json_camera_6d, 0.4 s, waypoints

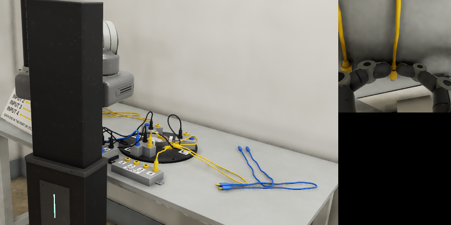R -451 25 1964, -34 93 14, 34 26 -90, 7, tips 0 -17 157, 30 123 158, 0 12 160, -30 104 173. Base. Camera 636, 6 -95 -30
{"arm": {"position": [-0.451, 0.025, 1.964], "rotation": [0.877, 0.260, 0.405, 0.339, 0.263, -0.903], "gripper": 0.007, "thumb": [0.000, -0.017, 0.157], "index": [0.030, 0.123, 0.158], "middle": [0.000, 0.012, 0.160], "ring": [-0.030, 0.104, 0.173]}, "base": [0.000, 0.000, 0.000]}

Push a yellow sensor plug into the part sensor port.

{"arm": {"position": [-0.407, -0.033, 1.925], "rotation": [0.795, 0.135, 0.592, 0.544, 0.274, -0.793], "gripper": 0.000, "thumb": [0.000, -0.003, 0.148], "index": [0.030, 0.110, 0.169], "middle": [0.000, -0.012, 0.144], "ring": [-0.030, 0.107, 0.170]}, "base": [0.000, 0.000, 0.000]}
